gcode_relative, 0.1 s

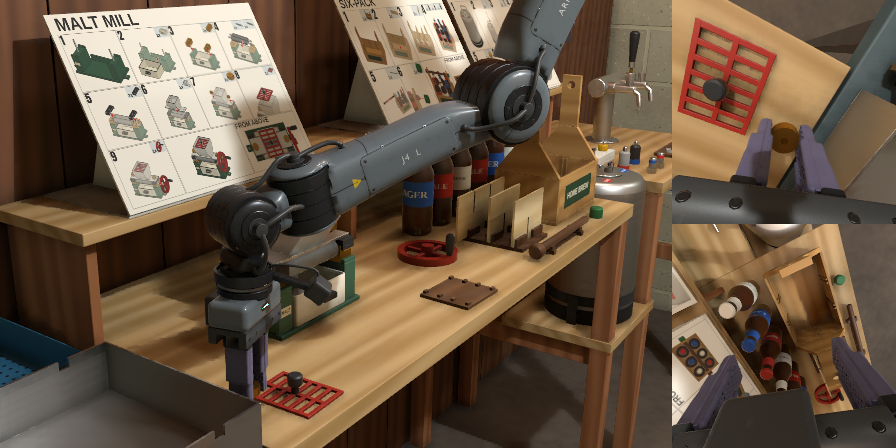R 396 -419 1174, 2 2 -100, -98 22 -2, 94. L 274 671 842, 0 1 -100, -27 96 1, 26. Base. Camera -347 1329 1332, 57 -76 -30, -80 -60 0

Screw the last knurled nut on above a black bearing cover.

T2 G91 G1 X4.3 Y-5.6 Z13.6 A0.1 B-0.1 C11.0 S0.0
